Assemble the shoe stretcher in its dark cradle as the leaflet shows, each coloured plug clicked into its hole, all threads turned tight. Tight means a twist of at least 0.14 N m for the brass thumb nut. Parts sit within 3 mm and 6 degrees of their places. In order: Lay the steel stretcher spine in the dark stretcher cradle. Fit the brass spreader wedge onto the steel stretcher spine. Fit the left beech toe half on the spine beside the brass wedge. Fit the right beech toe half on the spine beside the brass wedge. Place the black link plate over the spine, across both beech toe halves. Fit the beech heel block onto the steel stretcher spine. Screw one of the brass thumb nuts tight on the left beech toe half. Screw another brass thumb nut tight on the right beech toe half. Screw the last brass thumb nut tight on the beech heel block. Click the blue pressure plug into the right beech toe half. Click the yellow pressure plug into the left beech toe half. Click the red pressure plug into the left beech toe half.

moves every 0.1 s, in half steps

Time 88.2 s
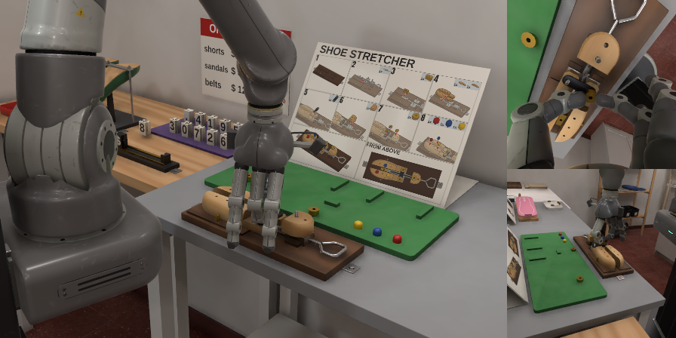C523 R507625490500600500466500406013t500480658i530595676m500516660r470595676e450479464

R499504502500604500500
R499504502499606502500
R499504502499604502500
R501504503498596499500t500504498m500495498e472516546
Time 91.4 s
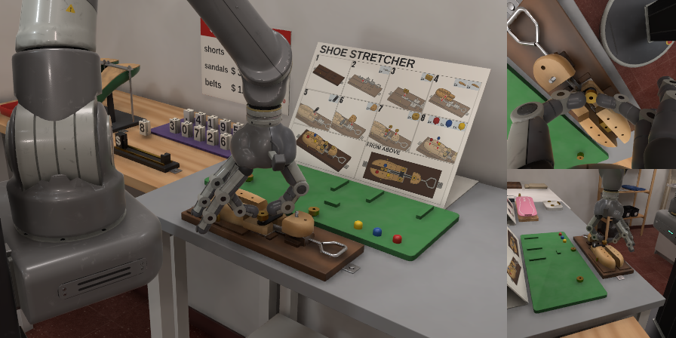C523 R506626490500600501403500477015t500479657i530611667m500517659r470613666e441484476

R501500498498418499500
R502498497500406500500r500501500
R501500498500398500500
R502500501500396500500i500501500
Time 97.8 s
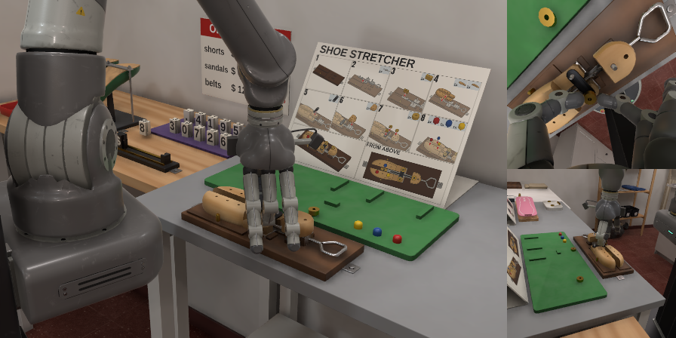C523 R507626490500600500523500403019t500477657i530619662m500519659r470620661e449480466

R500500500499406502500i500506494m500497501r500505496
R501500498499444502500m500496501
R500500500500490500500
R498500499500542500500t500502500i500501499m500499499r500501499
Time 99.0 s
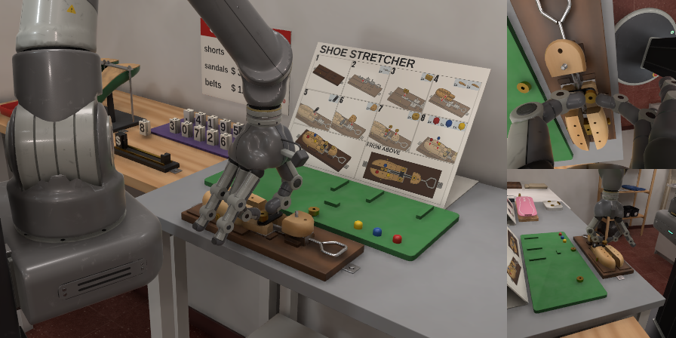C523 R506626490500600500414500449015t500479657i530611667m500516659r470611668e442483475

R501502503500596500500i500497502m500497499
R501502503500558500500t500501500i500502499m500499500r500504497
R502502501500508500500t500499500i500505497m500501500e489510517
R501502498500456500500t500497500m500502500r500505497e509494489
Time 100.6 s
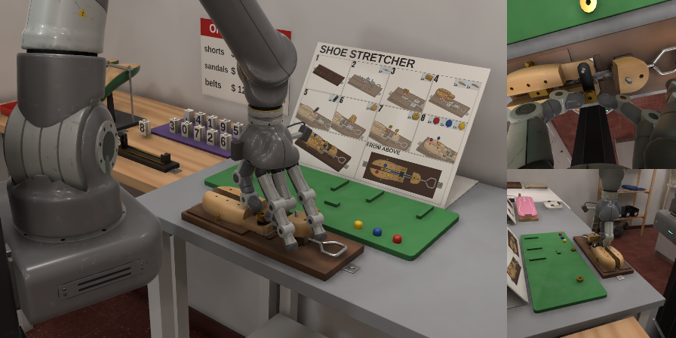C523 R507626490500600500556500417020t500477658i530620661m500520660r470620661e451480464

hold
R501500498500504500500i500505496m500496500r500505496
R501500498500512500500
R500500500500544500500m500496500
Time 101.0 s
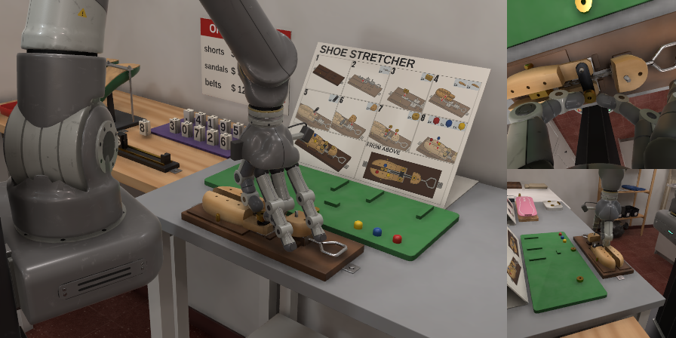C523 R507626490500600500548500412017t500477658i530624658m500517660r470624657e451480464

R500500500500580500500t500501500i500501499m500500499
R498500499500598500500t500503499i500496503m500498498r500497502
R498500499498604499500t500504499i500493506m500497499r500494505
R498500499498604499500i500492506m500497499r500493506
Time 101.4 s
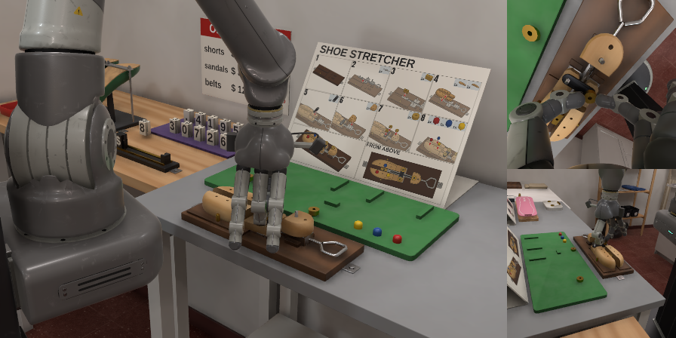C523 R507626490500600500475500403015t500478657i530620661m500516659r470621660e448481468

R497502501500602500500i500492506r500492506e472512537
R497502501500602500500t500504499i500492506m500496499r500492506
R499502502500602500500t500503499i500493505m500497499
R499502502500604500500i500494504r500494504
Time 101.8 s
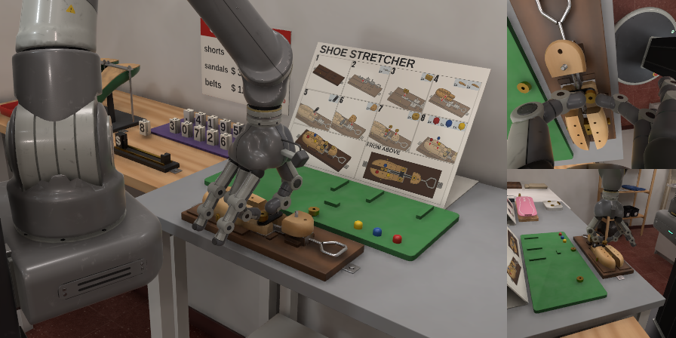C523 R506626490500600500414500450013t500480657i530611668m500516659r470613666e441484476

R501502503498596499500t500502499i500497502m500497499r500496502
R501502503498556499500t500501500i500502499m500499500r500501500
R502502501500508500500t500499500i500504498m500501500r500504498e492510516
R501502498500456500500t500497500i500503498m500502500e513492487
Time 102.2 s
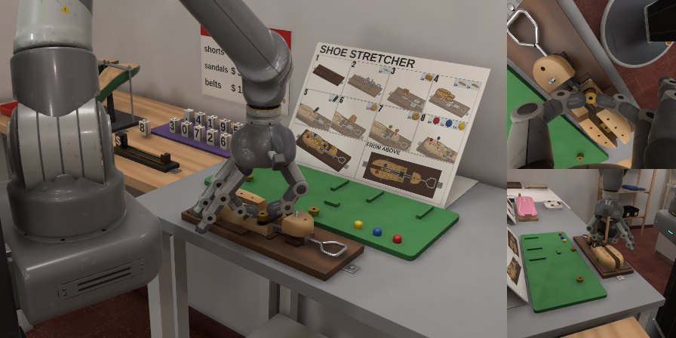C523 R506626490500600500403500477014t500479657i530612667m500517659r470614666e436488484

R501502498500418500500
R501502498500400500500
R501500498500396500500
R500500500500396500500
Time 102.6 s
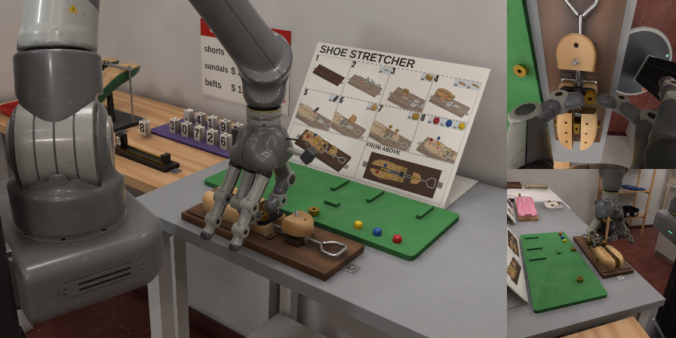C523 R506626490500600500446500416018t500477657i530612667m500518659r470614666e443483474

R501500498500398500500
R503500499499398502500
R502500501499396502500
R500500500502398501500
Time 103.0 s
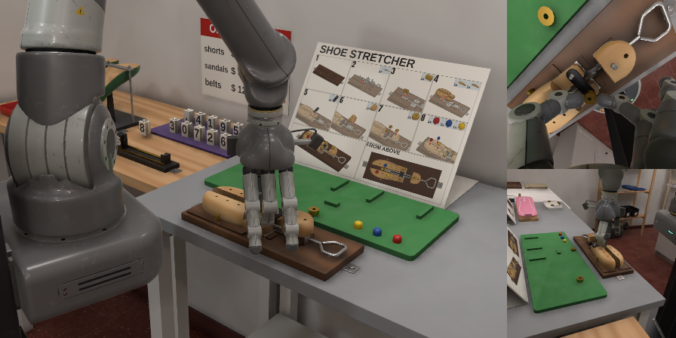C523 R507626490500600499522499403018t500476657i530612667m500518659r470614666e449480467

R501500498502406501500t500505501i500512490m500497501r500511491
R501498498500444500500t500506501
R500500500500490500500t500503500i500509493m500499500r500509492
R498502499500542500500t500503498i500499501m500497498r500501499
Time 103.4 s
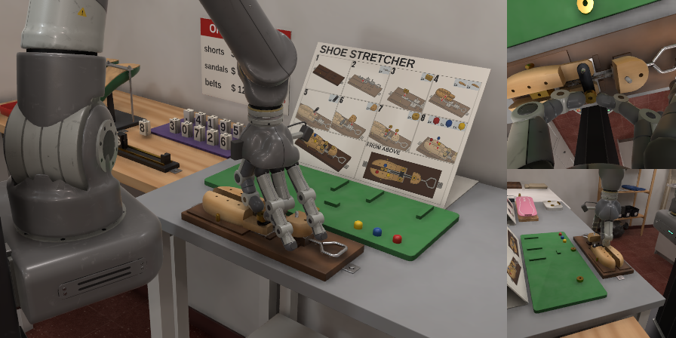C523 R507626490500600500549500413016t500479659i530623658m500517660r470622659e451479464

R499502497500584500500i500495504r500497503
R498502499500602500500t500504498i500492506m500495498r500496503
R498502499500606500500i500492506r500497502
R498502499500606500500r500497502
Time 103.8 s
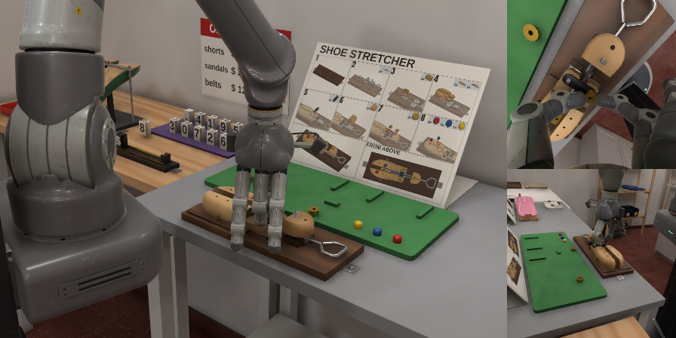C523 R507626490500600500477500403014t500479657i530615664m500516659r470617664e448481468

R497502501500606500500i500495504r500495504e470516540
R497502501500606500500i500494504r500494504
R499502502498606499500
R499502502500606500500
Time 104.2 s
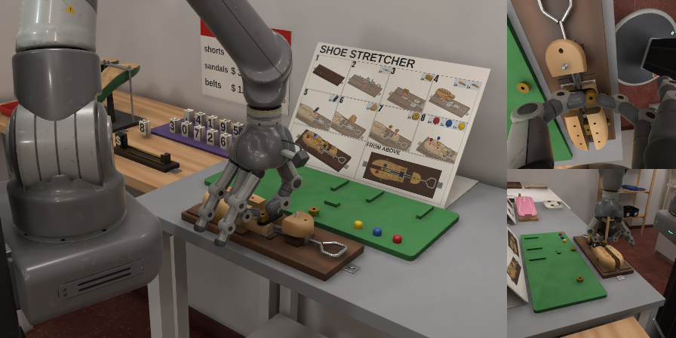C523 R506626490500600500414500449014t500480657i530609669m500516659r470611668e440484477

R498502503500598500500t500502499i500499501m500497499
R501502503500560500500t500501500i500501500m500499500r500501500
R501502503500512500500t500499500i500502499m500501500r500501499e491510518
R502502501500460500500t500497500i500501499m500502500
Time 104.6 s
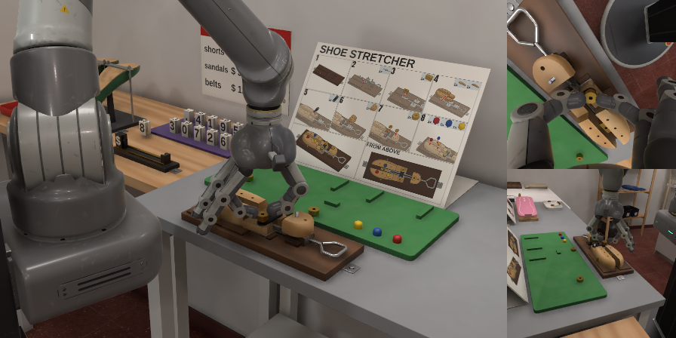C523 R506626490500600500403500476014t500479657i530610668m500517659r470611668e435488484

R502502501500420500500m500502500
R501500498500402500500
R501500498500396500500r500501500
R502500501500396500500
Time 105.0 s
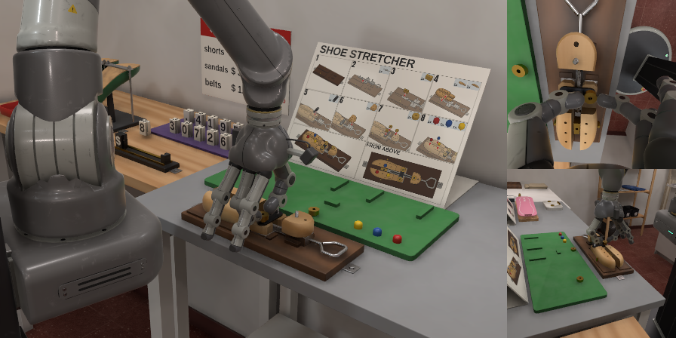C523 R506626490500600500446500416018t500477657i530610668m500518659r470612667e442483475

R502498501500398500500i500501499m500501500r500501500
R503498499500398500500i500507495r500506496
R501500498502398501500
R502500501502398501500i500509494m500501501r500507494
